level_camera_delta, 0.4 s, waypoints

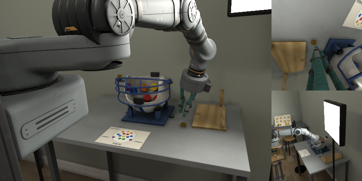R 191 364 841, -15 93 33, -87 3 -49, 18. Base. Camera 437, -2 29 96, 100 7 0

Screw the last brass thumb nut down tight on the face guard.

R499507497476487486524
